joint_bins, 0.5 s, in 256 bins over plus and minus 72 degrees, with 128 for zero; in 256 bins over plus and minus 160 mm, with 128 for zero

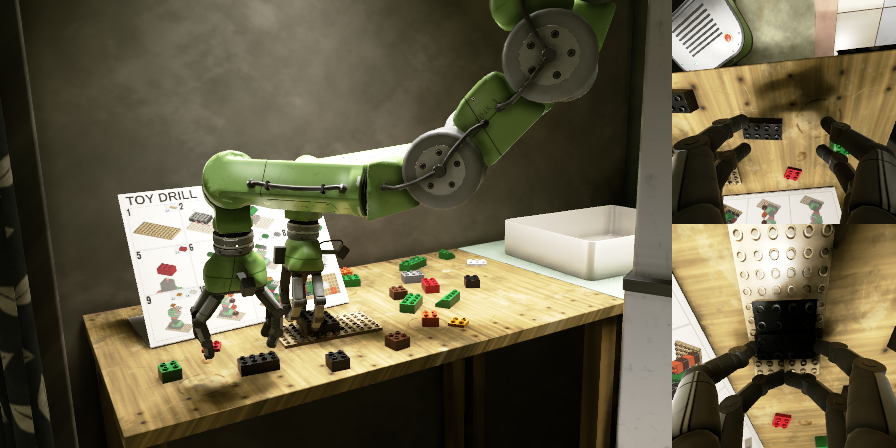R joints -35 18 24 40 155 92 37, 497 106 36, 5 9 -99, -86 51 0, 57, tips 18 -35 146, 18 38 146, -18 6 139, -18 -6 139. L joints 19 -23 54 61 152 106 6, 450 300 68, 11 -7 -99, 52 85 0, 80, tips 18 48 147, 18 -47 146, -18 -47 146, -18 48 146. Torso joints 835. Base. Camera -233 901 427, 61 -77 -20, -79 -62 -4

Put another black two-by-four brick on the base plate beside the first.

128 129 126 127 129 126 129 85 128 128 128 128 128 128 128 128 128 128 128 128 128 128 128 128 128 128 128 162 128 128 128 128 128 128 128 128 128 128 128 128 128 128 128 128
